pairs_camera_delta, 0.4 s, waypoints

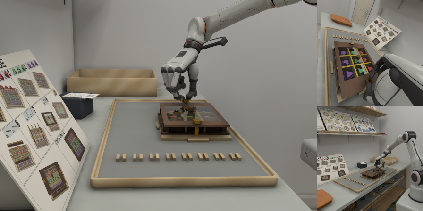R 90 -15 1180, 4 99 12, -70 12 -71, 7, tips 24 45 155, 26 82 157, 9 64 89, -15 61 80, -32 60 72. Base. Camera 332, 2 -97 -23

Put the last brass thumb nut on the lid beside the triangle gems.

position x=+1 y=+1 z=+2 rotation rx=-0.2 ry=+22.0 rz=+5.5 grip=-7 thumb thumb_x=+0 thumb_y=+7 thumb_z=-2 index index_x=+1 index_y=-5 index_z=-2 middle middle_x=+0 middle_y=+0 middle_z=+0 ring ring_x=+0 ring_y=+0 ring_z=+0 little little_x=+1 little_y=+0 little_z=+0 | base forward=+0 left=+0 turn_left=+0.0
